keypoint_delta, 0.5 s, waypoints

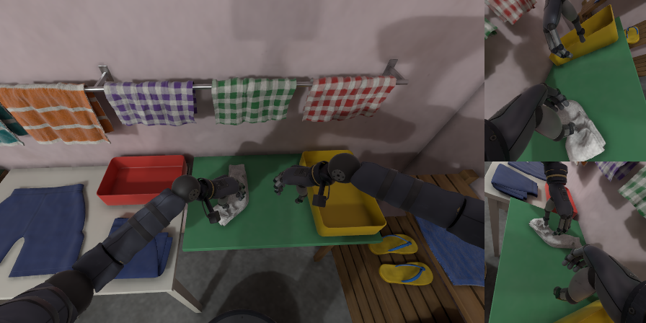R 148 612 370, 0 100 -1, -84 0 54, 47, tips 15 16 125, 21 78 125, 4 78 125, -12 78 122, -28 81 109. L -31 663 378, 12 99 8, -80 14 -58, 36, tips 15 -22 124, 21 -72 125, 4 -72 125, -12 -73 122, -28 -75 109. Base. Head 0 50. Camera 1534, 0 77 64, 100 0 0

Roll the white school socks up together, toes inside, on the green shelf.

R528494489t500500500i500500500m500501500r500501500l500500500 L461511468489498491482507488t500499500i500501500m500501500r500501500l500501500 B500500500 E501500
